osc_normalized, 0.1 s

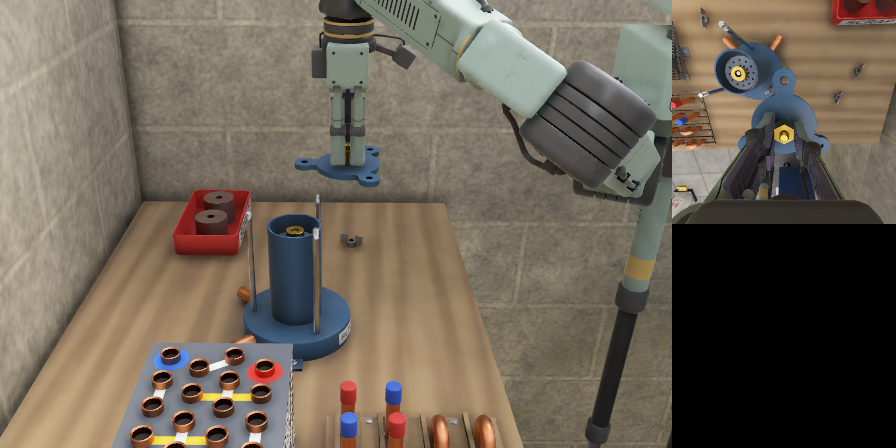R 609 53 241, -1 -1 -100, 2 -100 1, 22. Base. Camera 564 933 568, 6 -89 -45, -100 -7 0

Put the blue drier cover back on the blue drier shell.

[0.098, 0.122, -0.007, 0.000, 0.002, 0.017, 0.83, 0.000, 0.000, 0.000]
